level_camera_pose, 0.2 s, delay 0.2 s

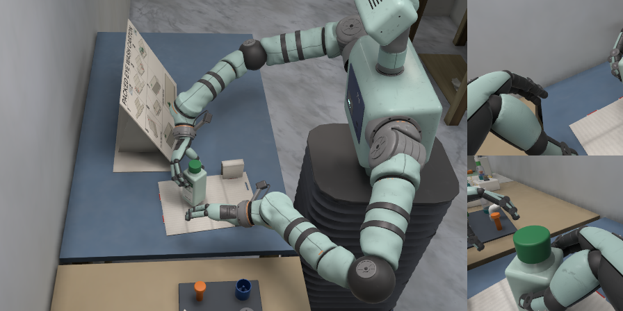R -33 1051 956, 54 65 -53, -70 0 -72, 45, tips 12 9 104, 18 66 105, 4 67 105. L 1 1047 823, -44 82 36, 90 38 22, 72, tips 13 3 105, 18 -81 105, 3 -82 105. Base. Camera 1147, 5 71 71, 100 -7 0
R492763489554565447430500428045t500500500i500500500m500500500 L500762456456582536590538522072t500500500i500500500m500500500 B500500500

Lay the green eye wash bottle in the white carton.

R493758489556576469452500412029t502521497i500485497m500490498
